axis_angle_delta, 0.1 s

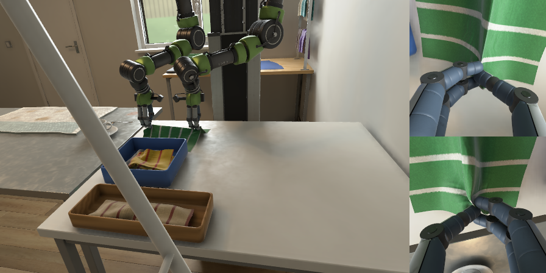R 272 -342 54, 15 0 -99, 99 -8 15, 0, tips 0 -5 144, 12 5 147, -12 -1 144. L 287 -129 55, 15 0 -99, -99 7 -15, 0, tips 0 4 141, 12 -2 142, -12 -2 146. Base. Camera 1213 123 451, -88 -21 -42, -20 98 -7

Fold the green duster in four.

right position: 0.0 0.0 0.0; rotation: 0.38 -0.92 -0.09 0.4; thumb: 0.0 2.3 -1.4; index: 0.0 -2.0 -1.0; middle: 0.0 -1.3 -0.8
left position: 0.0 0.1 -0.1; rotation: 0.95 -0.11 -0.30 0.1; thumb: 0.0 -1.4 -0.8; index: 0.0 0.9 -0.4; middle: 0.0 1.8 -1.0
base: 0.0 0.0 0.0
